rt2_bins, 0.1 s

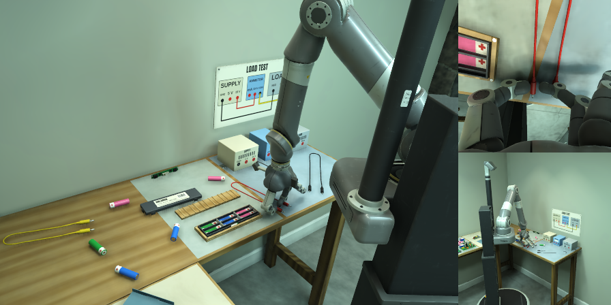R 297 278 9, 8 -7 -99, 76 -65 11, 14, tips 0 -20 158, 30 125 157, 0 17 160, -30 125 157. Base. Camera -712 508 753, 88 -5 -47, -2 -100 6

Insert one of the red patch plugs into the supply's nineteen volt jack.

0 128 128 127 128 128 128 231 128 128 128 128 128 128 128 128 128 128 128 128 128 128 128
